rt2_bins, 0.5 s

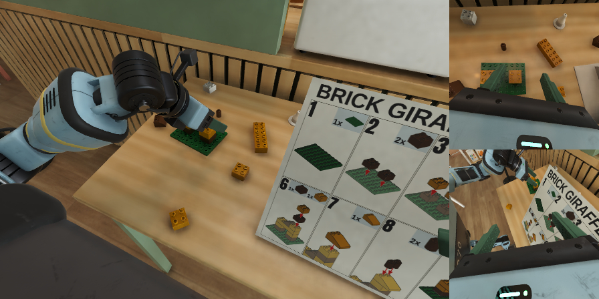R 382 -114 275, 20 79 -57, 97 -25 -1, 110. L 551 227 89, 61 -23 -76, -37 -93 -1, 72. Base. Camera 212 32 436, 59 27 -76, 42 -91 0

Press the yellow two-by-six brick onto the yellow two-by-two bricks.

0 128 128 128 128 128 128 0 143 105 132 129 131 61 0 128 128 128
